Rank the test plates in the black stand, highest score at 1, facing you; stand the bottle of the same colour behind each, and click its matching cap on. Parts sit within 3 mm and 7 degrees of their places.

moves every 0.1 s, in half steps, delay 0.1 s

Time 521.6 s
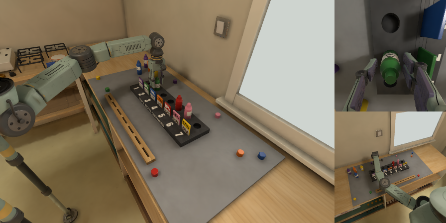C540 R488631474500600500416500446052e408579432

R500456500
R500438500
R497436497
R486436491
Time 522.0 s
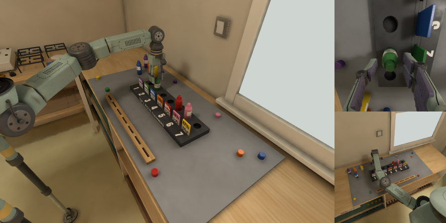C540 R487620473500600500416500446052e409574431

R472440483
R465460478
R467484479
R481498488
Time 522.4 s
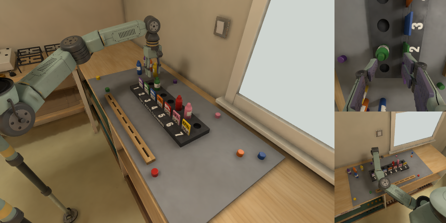C540 R481611469500600501416500446052e401569433

hold
hold
hold
hold
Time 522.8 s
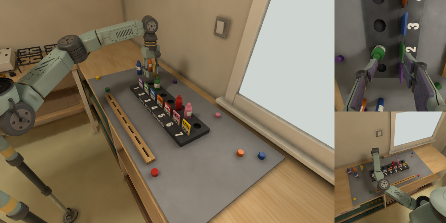C540 R480611469500600500416500446052e400569433

B504503500
B511510500
R499502502 B520519500
B528526500
B535531500
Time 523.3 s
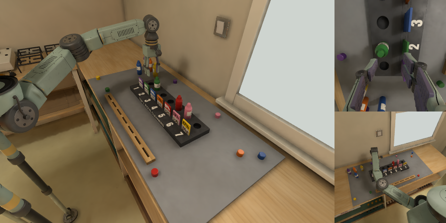C540 R482611476500600500416500446052e402569443

B540536500
B544540500
B545541500
B544540501
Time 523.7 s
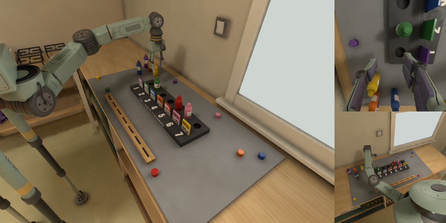C540 R488611499500600500416500446052e408569466

B542538500
B539535500
B534530500
B527525500
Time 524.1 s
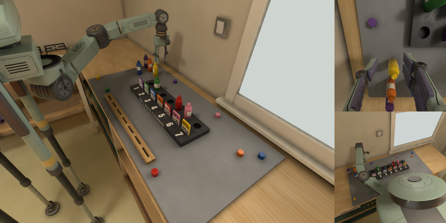C540 R494611521500600500416500446052e414569487

B519517500
B511510500
hold
hold
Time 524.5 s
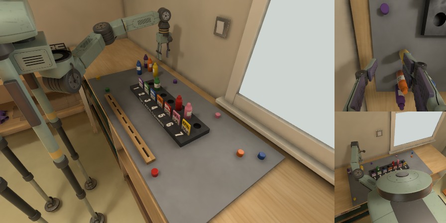C540 R497611531500600500416500446052e416569494

hold
hold
hold
hold
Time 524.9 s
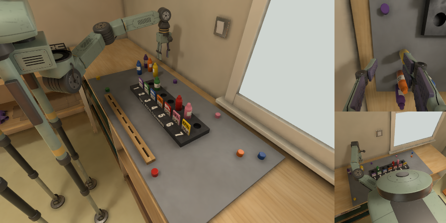C540 R497611530500600500416500446052e416569494

hold
R485488514
R469480532
R447484552
